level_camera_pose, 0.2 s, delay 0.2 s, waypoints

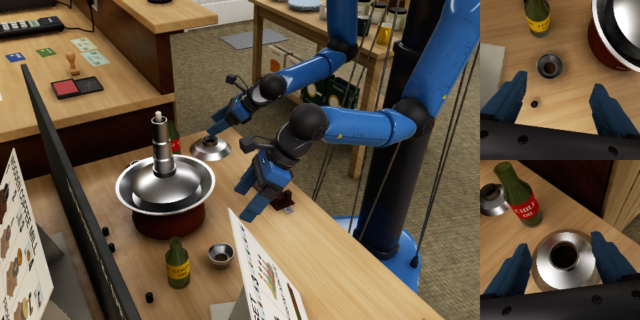R -74 677 1176, -78 62 9, 11 0 99, 76. L 16 604 719, -54 84 -7, -13 0 99, 80. Base. Camera 769, 0 57 82, 100 -1 0
R482669544422562509511500599076 L504651430446584493487500599080 B500500500

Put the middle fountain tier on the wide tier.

R478678544422562508511500599076
